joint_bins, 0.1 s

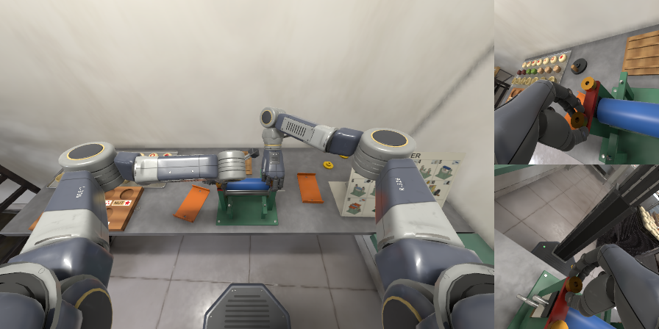R joints 12 86 -98 52 115 -110 -138, 473 -102 1021, 0 0 -100, -100 -2 0, 22, tips 14 29 124, 24 66 125, 6 66 126, -10 40 65, -21 39 59. L joints 21 82 -97 103 49 -106 121, 469 103 1021, 0 0 -100, -75 -66 0, 21, tips 16 -30 124, 24 -66 125, 6 -66 126, -10 -40 65, -21 -39 59. Torso joints 669. Base. Head 0 48. Camera 113 1 1528, 67 0 -75, 0 -100 0

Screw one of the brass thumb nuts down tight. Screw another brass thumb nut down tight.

138 128 128 135 136 142 153 10 129 131 127 127 126 128 128 126 128 128 128 128 128 128 128 140 133 122 138 123 151 103 10 128 124 126 128 131 127 127 131 127 128 128 128 129 128 127 128 128 128 128 128 128
